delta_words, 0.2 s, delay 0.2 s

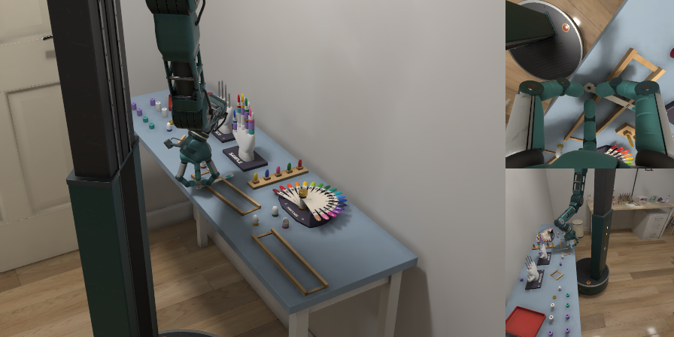R -169 1066 1733, 3 100 2, 81 -3 58, 20, tips 0 -19 136, 16 9 136, -15 9 136. Base. Camera 1870, 0 50 86, 100 1 0

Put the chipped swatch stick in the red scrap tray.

R right 1 down 14 tipaway 0 open 1t500500500i500500500m500500499 B500500500
